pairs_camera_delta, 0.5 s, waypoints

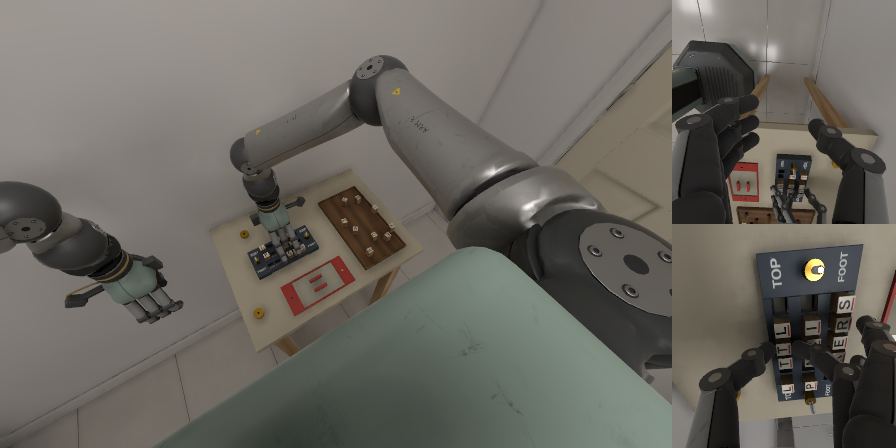R -170 38 764, 3 60 80, 52 68 -52, 16, tips 0 -18 145, 23 79 144, 0 15 146, -23 81 145. L -388 160 556, 0 56 83, -52 -71 48, 52, tips 0 35 145, 23 -34 147, 0 -34 147, -23 -34 147. Base. Head -31 56. Camera 1499, 0 -56 -83

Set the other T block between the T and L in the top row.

R: position x=+4 y=-15 z=-14 rotation rx=-0.1 ry=+0.9 rz=+1.2 grip=+5 thumb thumb_x=+0 thumb_y=+0 thumb_z=+0 index index_x=+0 index_y=+5 index_z=-2 middle middle_x=+0 middle_y=+4 middle_z=+0 ring ring_x=+0 ring_y=+5 ring_z=-4 | L: position x=+0 y=+0 z=+0 rotation rx=+0.0 ry=+0.0 rz=+0.0 grip=-1 thumb thumb_x=+0 thumb_y=-1 thumb_z=+0 index index_x=+0 index_y=+0 index_z=+0 middle middle_x=+0 middle_y=+0 middle_z=+0 ring ring_x=+0 ring_y=+0 ring_z=+0 | base forward=+0 left=+0 turn_left=+0.0
